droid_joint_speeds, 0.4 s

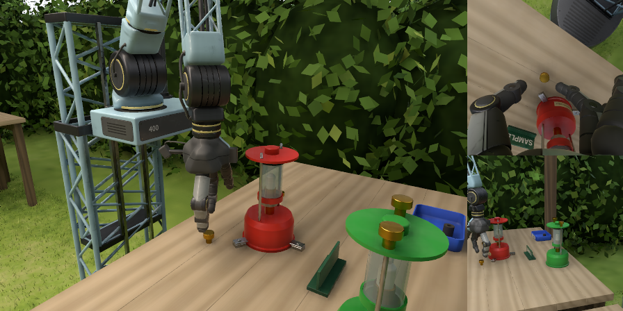R joints 14 27 -11 137 15 19 -153, 456 -169 82, -2 0 -100, -43 90 1, 56, tips 0 -48 176, 30 125 157, 0 31 178, -30 124 157. Torso joints 568. Camera 876 -686 426, -53 79 -31, 83 56 0

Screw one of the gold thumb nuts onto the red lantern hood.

[0.14, 0.11, 0.15, 0.00, -0.10, -0.13, 0.09, 0.75, 0.000, 0.026, 0.000, 0.000, 0.000, 0.000, 0.000, -0.009, 0.000, 0.000, 0.000, 0.000, 0.001]
